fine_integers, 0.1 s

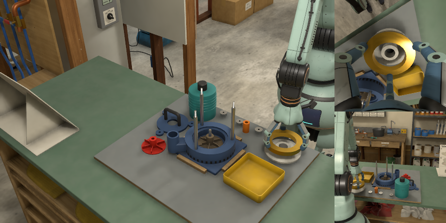R 351 67 930, 0 0 -100, 84 54 0, 107, tips 0 -62 148, 54 30 147, -53 29 147. Camera 1331 508 1802, -58 -57 -58, -67 74 -6
35123,6736,93038,15015,27562,41,10692,0,-6246,14754,5439,3008,14711,-5252,2853,14670

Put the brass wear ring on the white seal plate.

35103,6717,93326,15014,27559,45,9199,0,-2582,14345,373,245,13341,-324,178,13171
